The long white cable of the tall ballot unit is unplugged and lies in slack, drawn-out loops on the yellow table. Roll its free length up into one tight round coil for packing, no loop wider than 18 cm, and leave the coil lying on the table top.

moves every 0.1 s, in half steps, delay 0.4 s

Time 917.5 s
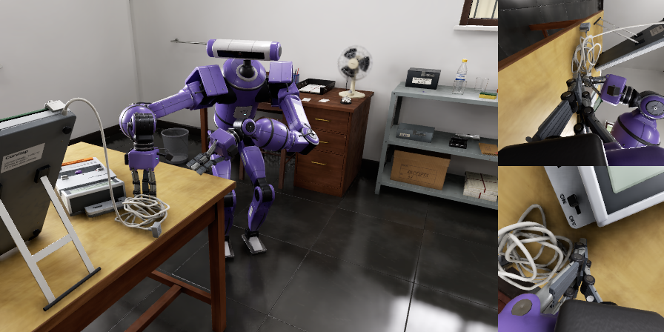C524 R414645521497599484498516599000e387600608 L455625540433541438485411457000e562629623

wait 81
R502500512 L520496518
R503500525500502500500 L537492537
R508496529500504500500 L546490545
R514498527502506499500 L544490544
R519500523502510499500 L543492542
R526500518502514499500 L543492542
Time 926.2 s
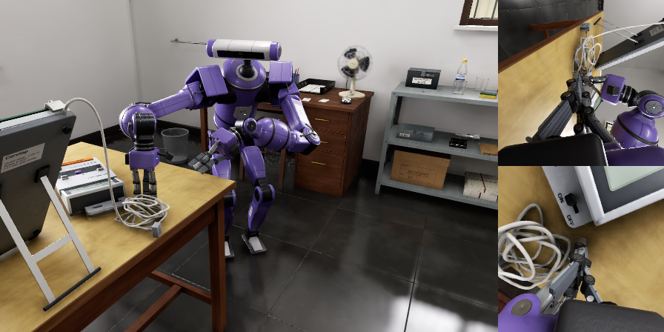C524 R414645522497599484498516599000e387600609 L458625543433541438485411457000e564630624

R533500515502518499500 L546490543
R539500513499522498500e506502493 L546492543
R538500511499522498500 L544492544
R536500506499522498500 L540492541
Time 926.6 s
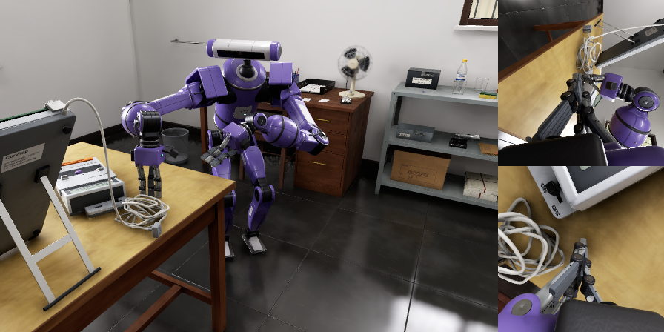C524 R417645528496599484504516599000e384600612 L467623552433541438485411458000e574632629

R537500495501524497500 L524496525
R536502489501524497500 L507498508
R534502481499526498500 L500500500
R530502478499526498500
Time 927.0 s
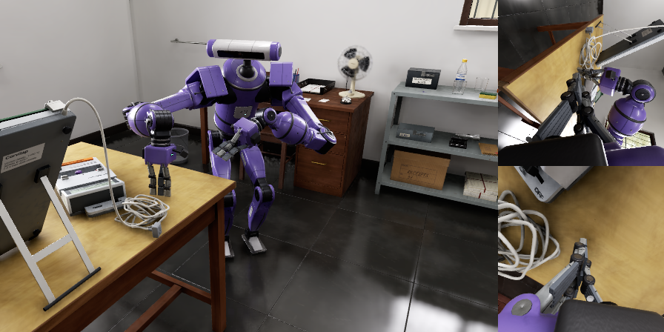C524 R425645531495599485520516597000e385601611 L477620562433541438485411458000e584633635

R528500477499524498500
R521502477499520498500
R508502476497514499500
R497500475498508501500
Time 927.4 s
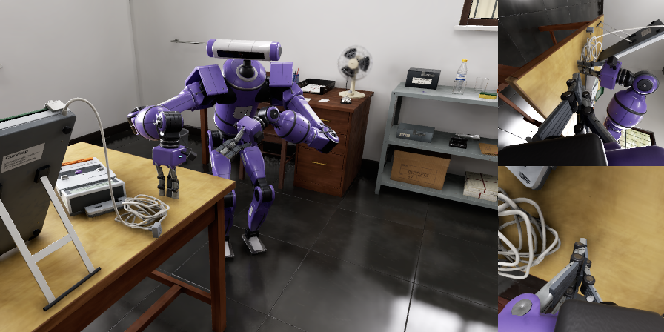C524 R433645528494599486539515591000e391604606 L479620564433541438485411457000e587633637

R489500476500504500500
R485500476
R483500476
R484500480498500501500
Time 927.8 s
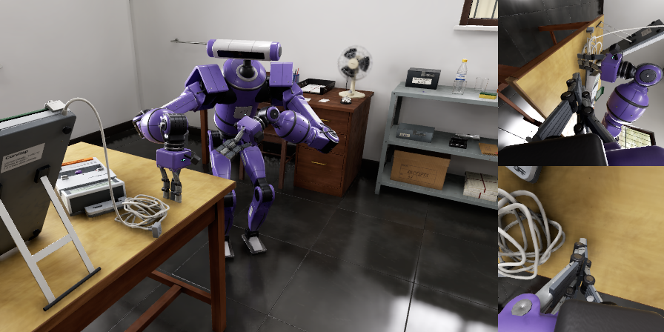C524 R436645523493599486551515585000e398606601 L479620564433541438485411457000e587633637

R487500483498502501500
R489500483
R489500483498502501500
R489500483
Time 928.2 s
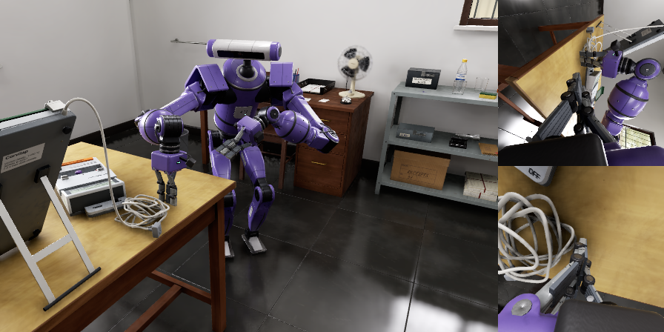C524 R433645517493599487552515584000e401605599 L479620564433541438485411457000e587633637

R489500481
R489500481
R487500483498502501500
R487500483
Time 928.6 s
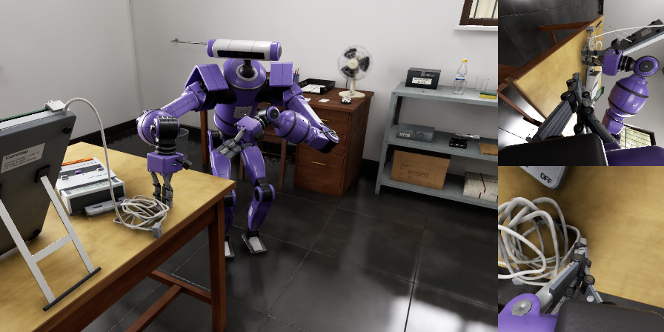C524 R431645514492599486553516583000e403605597 L479620564433541438485411457000e587633637

R489500483
R489500481
R489500481498502501500
R490500484
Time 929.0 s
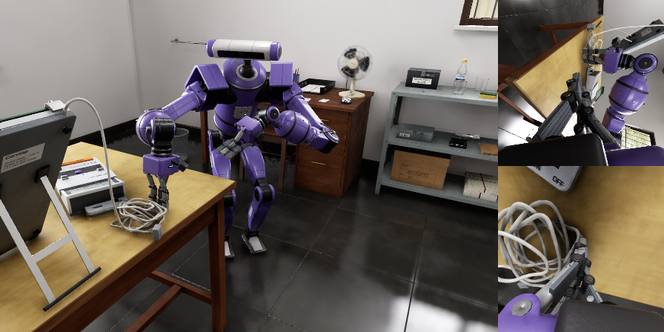C524 R429645510492599486553516583000e405604596 L479620564433541438485411457000e587633637

R495500491
hold
R499500498
hold
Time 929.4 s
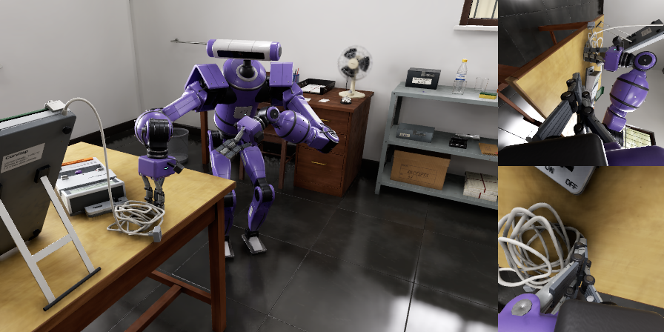C524 R426645506492599485554517582000e408602594 L479620564433541438485411457000e587633637

hold
hold
hold
hold
hold
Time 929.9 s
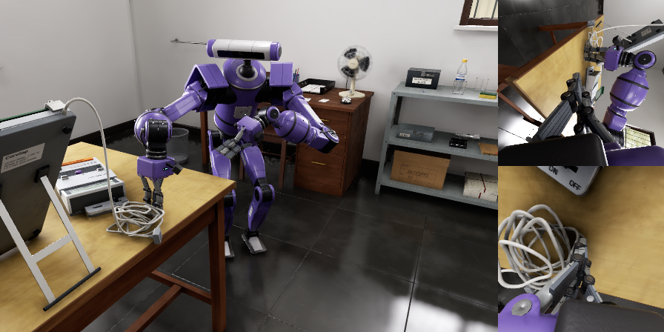C524 R425645505491598485554517582000e409602594 L479620564433541438485411457000e587633637

hold
hold
hold
hold
hold
hold
R500500500
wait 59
R506500511
R515498522
R516492526
R515486522499500498500
R512476515497500499500
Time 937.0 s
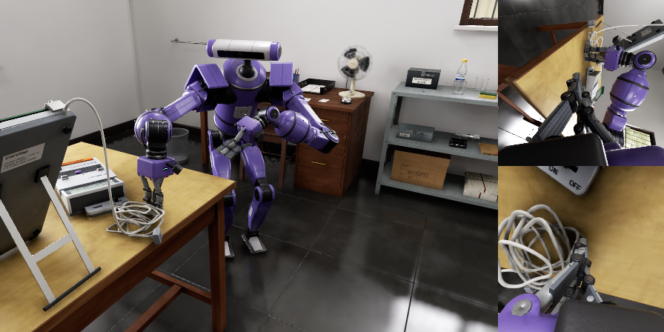C524 R426645505491598485554517582000e409602594 L479620564433541438485411457000e587633637

R508466510497502499500e489484504
R505454507497502499500
R504448505496502500500
R505448502496502500500
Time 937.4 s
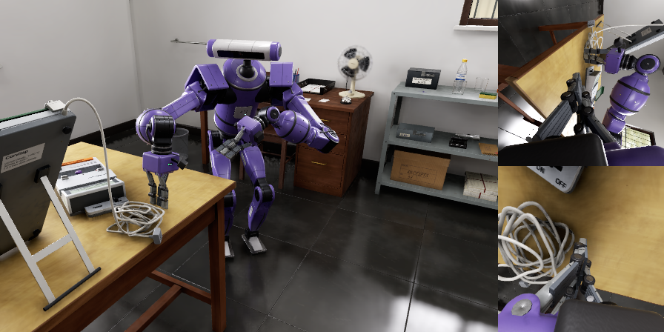C524 R429644510492598484554518582000e405603596 L479620564433541438485411457000e587633637

R504450500495502498500
R506452498495502498500
R504458494496502500500
R505468485493502498500
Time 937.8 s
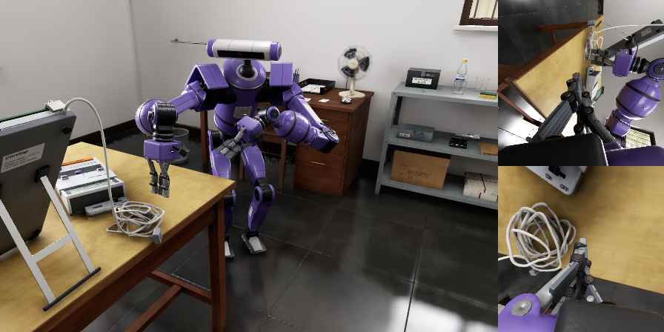C524 R430633512492598481556521580000e403600597 L479620564433541438485411457000e587633637

R506478476493502498500
R508484469493504498500
R509488467493504498500
R508490465493502498500
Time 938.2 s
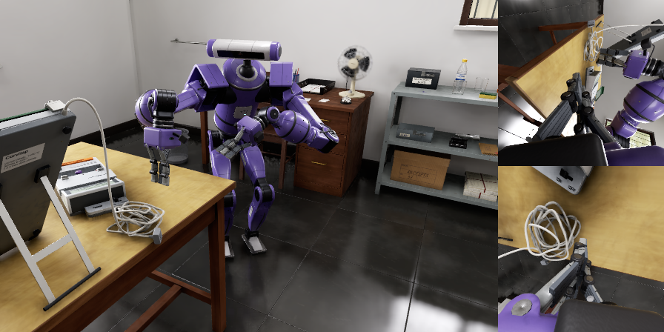C524 R431623511493597477557523579000e403596596 L479620564433541438485411457000e587633637

R508488465490502497500
R508488465490502497500
R508490469491502499500
R506494481496502500500
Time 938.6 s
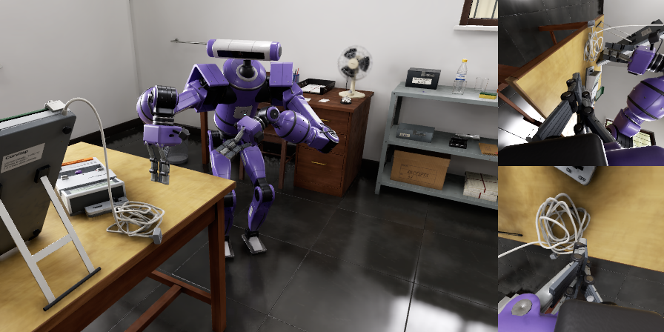C524 R433619504494596472560526576000e407594593 L479620564433541438485411457000e587633637

hold
hold
hold
hold
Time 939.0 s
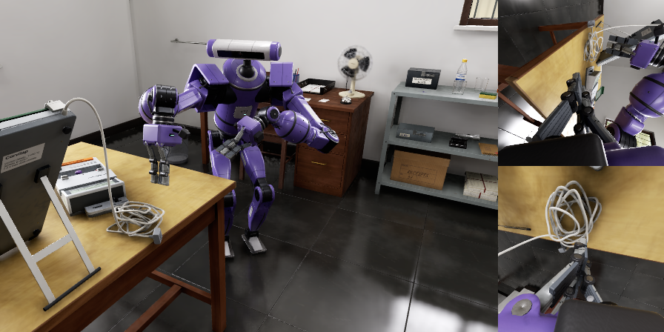C524 R435617497495594467561529574000e412593591 L479620564433541438485411457000e587633637

hold
hold
hold
hold
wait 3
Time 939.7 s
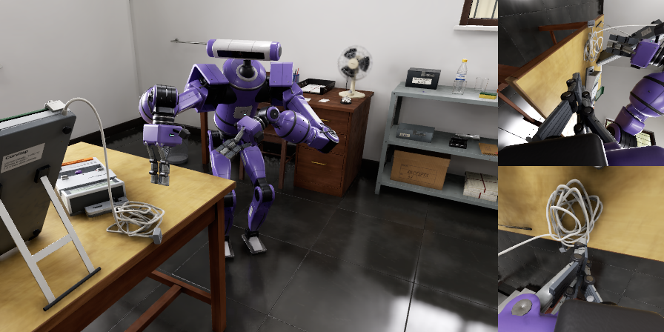C524 R435617497495594467561529573000e413593590 L479620564433541438485411457000e587633637

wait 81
R503502497498500501500
R516508479492498507500
R529516462484496514500e520506491
R536520453482496520500e526508490
R536520453482494520500
R536520453481494518500
R537520455481496518500
R535524455482496520500
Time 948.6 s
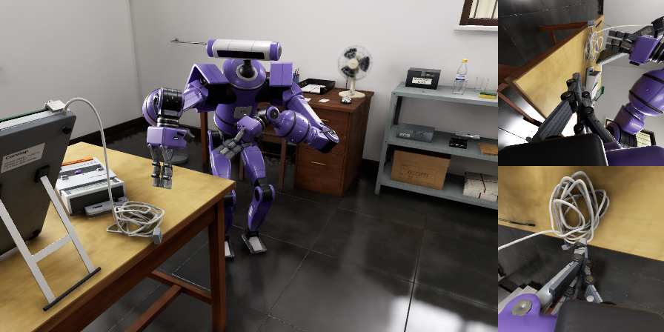C524 R438619493491592461559537572000e415593589 L479620564433541438485411457000e587633637

R532526459482496520500
R526530465483496517500
R521534469485496516500
R516538473485498516500
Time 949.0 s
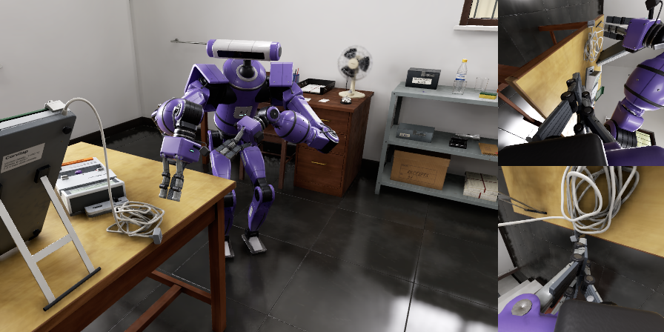C524 R446623482480583449550554568000e423596587 L479620564433541438485411457000e587633637

R513542476485500516500
R509544479488500515500
R508540482490498512500
R503534486493498509500e513510501
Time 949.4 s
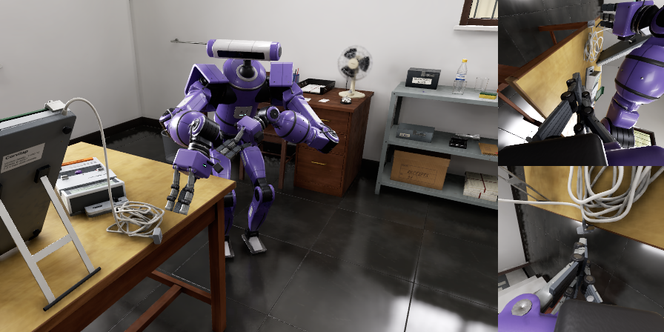C524 R452630474471574439540567562000e430600585 L479620564433541438485411457000e587633637

R498528490496500506500
R491518493
R485514495
R481506494 L500500500
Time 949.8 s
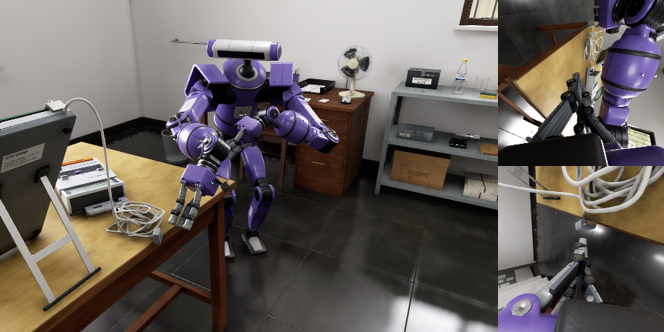C524 R454639470464564432532577556000e436605585 L479620564433541438485411457000e587633637

R479502495
R479500495
R479500495
R480500497
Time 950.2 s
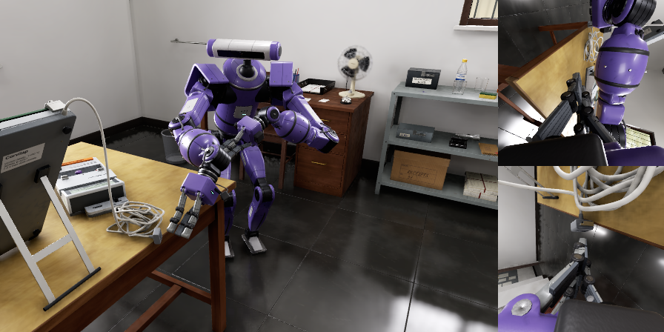C524 R453643468462562431530579554000e437606585 L479620564433541438485411457000e587633637

R478500498500502500500
R478500498
R480500497500504500500
R480500497
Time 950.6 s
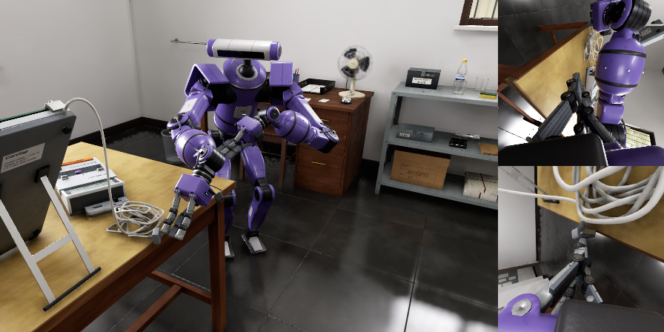C524 R448644467462562431530579554000e436606586 L479620564433541438485411457000e587633637

R482500496500502500500
R487500499 L500500500
hold
hold
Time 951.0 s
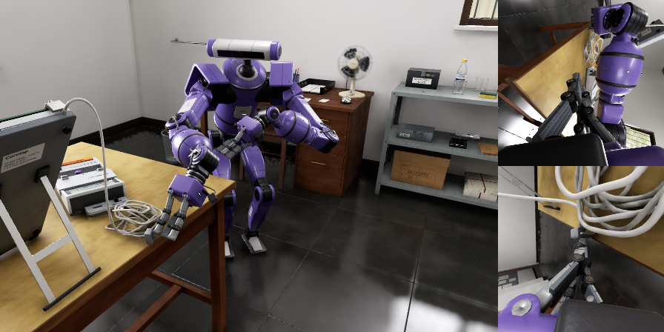C524 R443644466461562432531579554000e434606586 L479620564433541438485411457000e587633637

hold
hold
hold
hold
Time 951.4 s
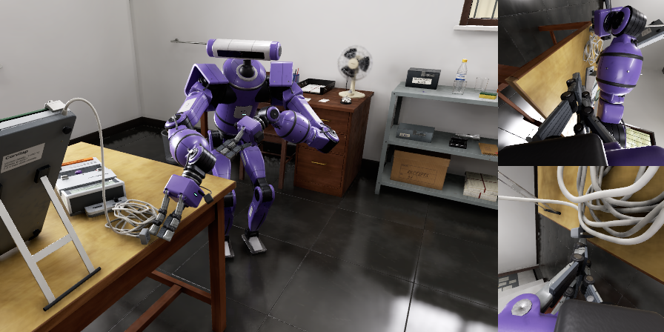C524 R441644465461562432531578554000e434605586 L479620564433541438485411457000e587633637

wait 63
R490500497500502500500
R482500496
R478500498500504500500
R478500498
R480500497498502501500
R478500498498502501500
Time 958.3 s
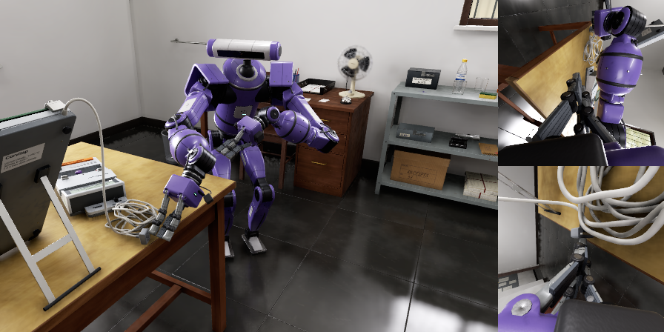C524 R440644465460562432531579553000e434605586 L479620564433541438485411457000e587633637

R478500498500504500500
R478500498
R480500497500502500500
R480500497500504500500
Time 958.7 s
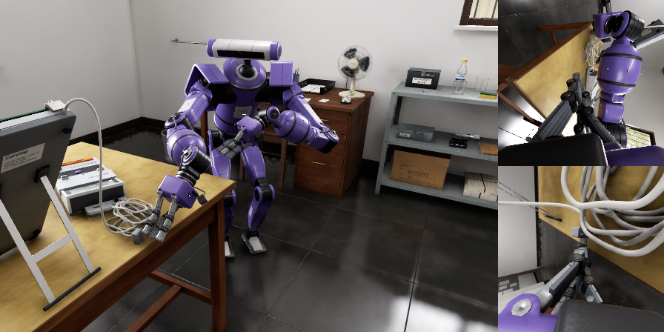C524 R435644464459562433532579552000e434605586 L479620564433541438485411457000e587633637

R489500498
hold
hold
hold
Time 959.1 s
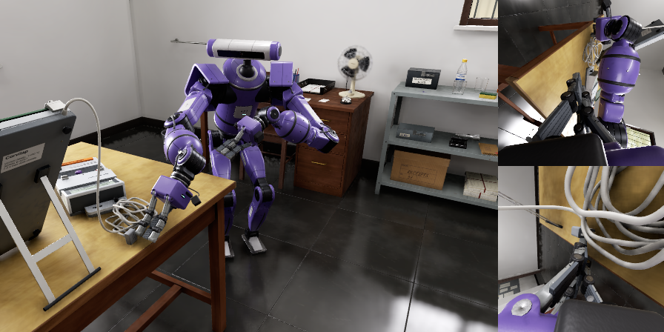C524 R431644464457562434534579552000e433605586 L479620564433541438485411457000e587633637

hold
hold
R510494503
R520486508501498497500
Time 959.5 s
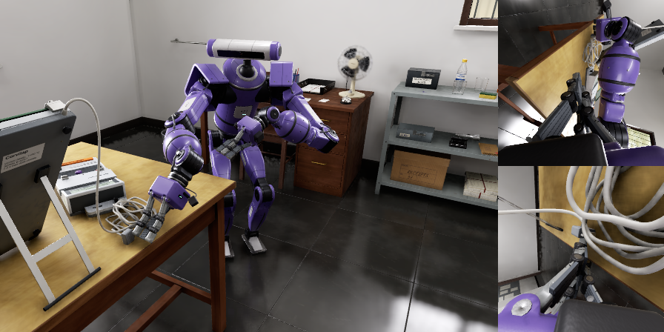C524 R429644463457562434534579551000e434604585 L479620564433541438485411457000e587633637

R525482510502498495500
R525484510e491490499
R527484509502498495500
R523478511504498492500
R520468514507498489500
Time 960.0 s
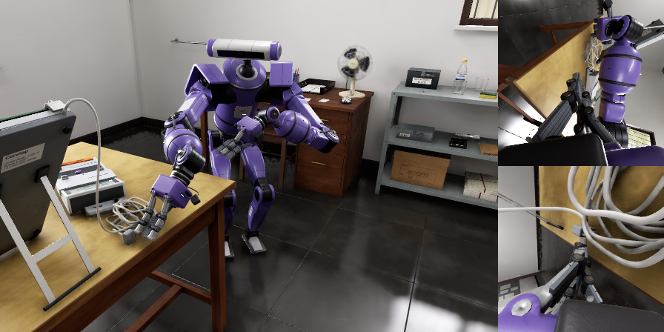C524 R431642464458562434535578552000e433604586 L479620564433541438485411457000e587633637

R523462515509498488500
R523458515510496488500
R519456517513496484500
R515456518513498483500
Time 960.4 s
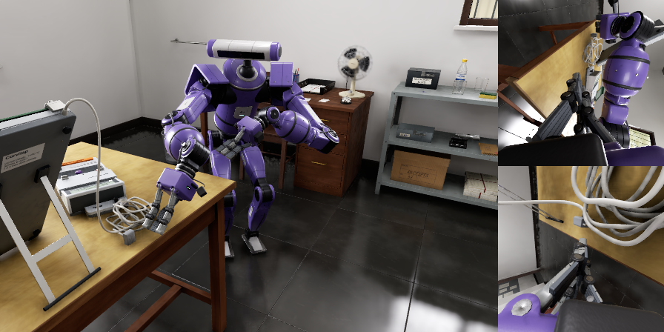C524 R437638467461565435537576553000e431602586 L479620564433541438485411457000e587633637

R511458517511498483500
R504466516512500485500
R496470512512502485500
R491476510511502483500
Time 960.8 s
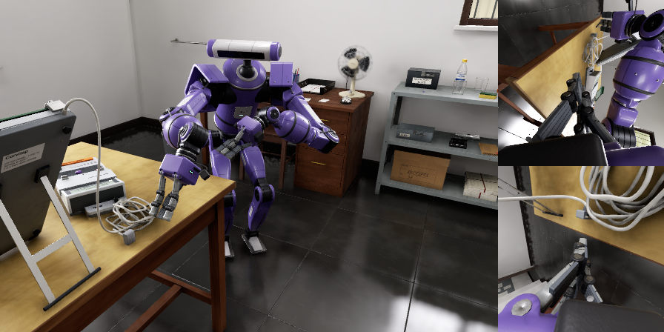C524 R441629470469573439543567560000e429598585 L479620564433541438485411457000e587633637

R486478509509502484500
R483478511510502486500
R484478510510502486500
R484478510509502484500
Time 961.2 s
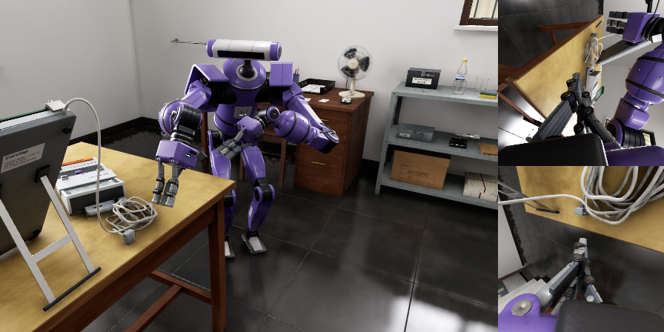C524 R442622473478581445549558565000e429592584 L479620564433541438485411457000e587633637

R486480509510502486500
R491488505505502492500
R498496501
hold
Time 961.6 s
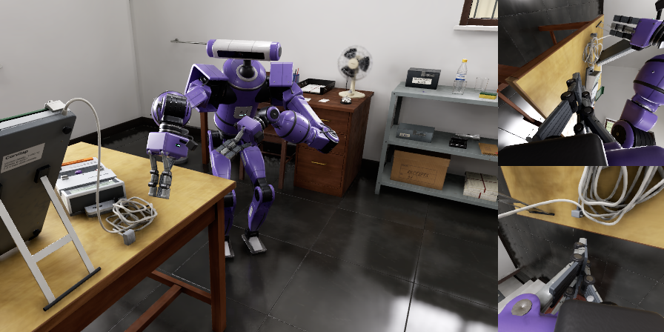C524 R439616476488587452557545569000e430587584 L479620564433541438485411457000e587633637

hold
hold
hold
hold
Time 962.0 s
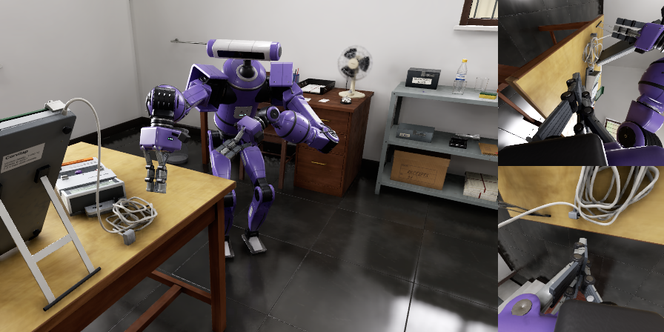C524 R437614477494590456561538570000e431583584 L479620564433541438485411457000e587633637

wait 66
R486500509504502499540
R473502519506504498540
R465504521506506498540
R465504521506506498540
R465502521506506498540
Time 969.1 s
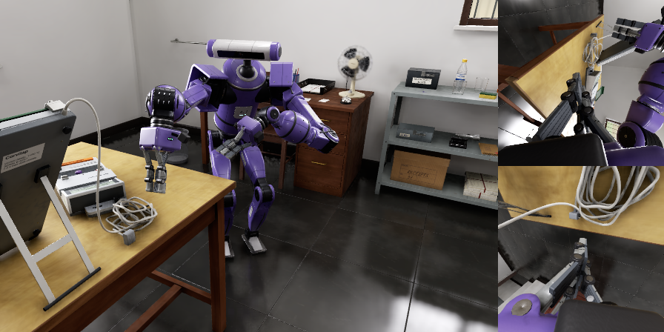C524 R437614477494590456561538569000e431583584 L479620564433541438485411457000e587633637

R467504521506506500540
R467504521506506500540
R469502520506506498540
R465504521506506498540e474496510
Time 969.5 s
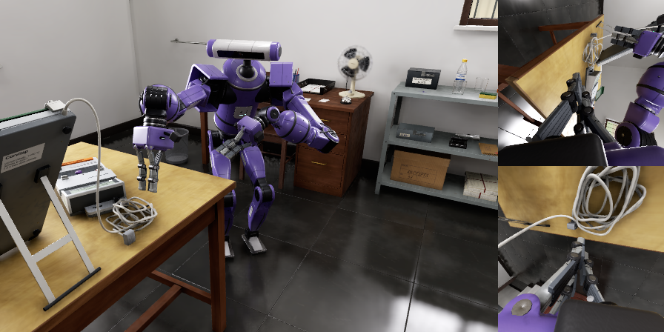C524 R430614481493591460564535568008e426584585 L479620564433541438485411457000e587633637

R465504521506506498540
R467502521506506498532
R467504521506504500500
R467504521506504500500
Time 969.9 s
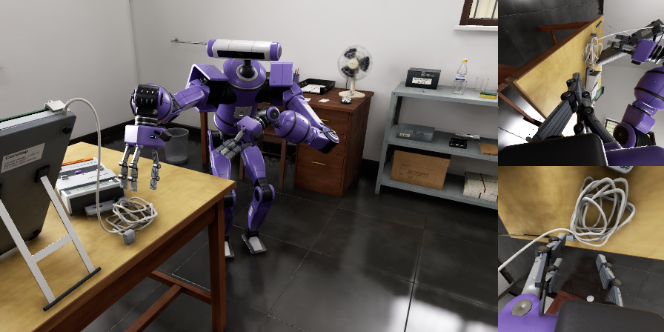C524 R423615486492593464567531567077e421585587 L479620564433541438485411457000e587633637

R465504521506506498500
R467502521506506498500
R469502520506506498500
R481502513
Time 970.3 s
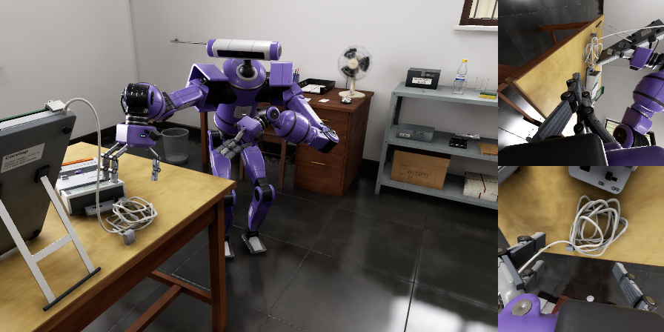C524 R415615490492595469570528565128e415585589 L479620564433541438485411457000e587633637

hold
R500500500
hold
hold
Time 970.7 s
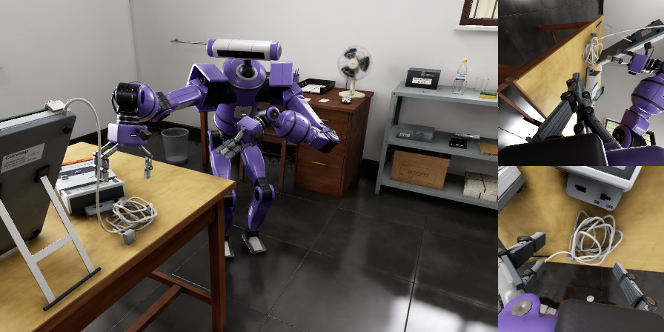C524 R408616494492596473574524563128e411585591 L479620564433541438485411457000e587633637

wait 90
R506502515503486503460
R510502533504472505460
R511502541504468505460
R511500543504466505500
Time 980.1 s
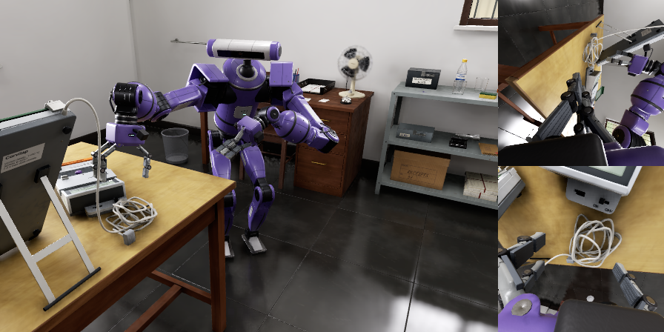C524 R407616495492596473574524563128e411585591 L479620564433541438485411457000e587633637

R513502542505466507460
R511502543505468507460
R511502541506468504460e465500526
R511502541506466504460e467496525
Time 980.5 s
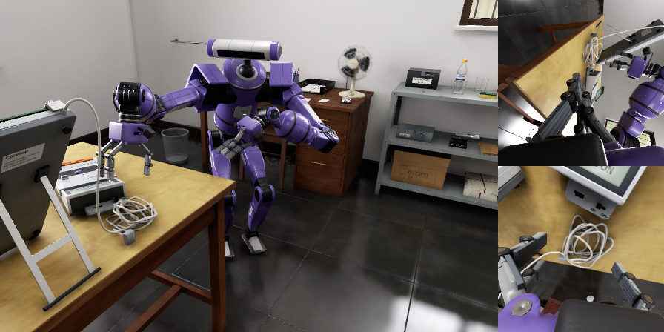C524 R409616501493596474562525575119e404588595 L479620564433541438485411457000e587633637

R510506539506466504460
R509510535506468504460
R506520528506468504460
R504530522506470504460
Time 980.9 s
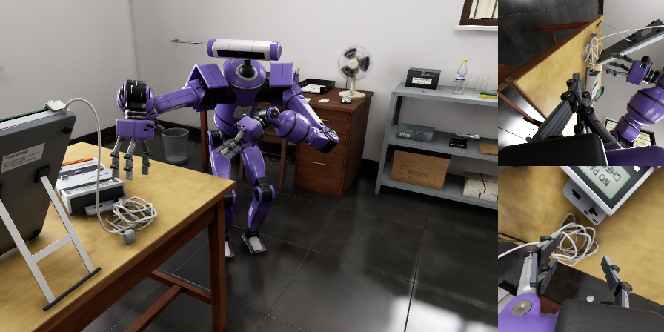C524 R412617510494596474540526588088e395590601 L479620564433541438485411457000e587633637

R504536518506470504473
R501540515506470504500
R500540513505472502500
R499540509505476502500
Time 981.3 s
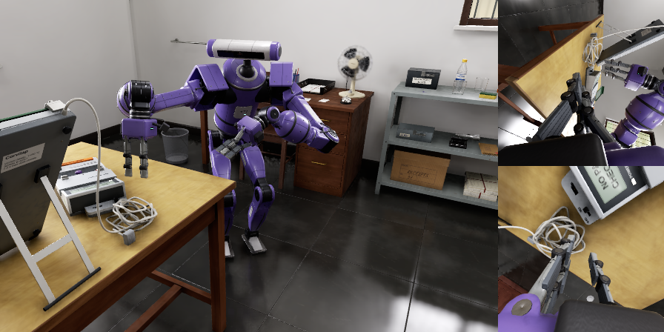C524 R413619517496597476516524596026e389590606 L479620564433541438485411457000e587633637

R498540507505480502500
R500540504505484502500
R498538501503488503500
R499538498503492501500
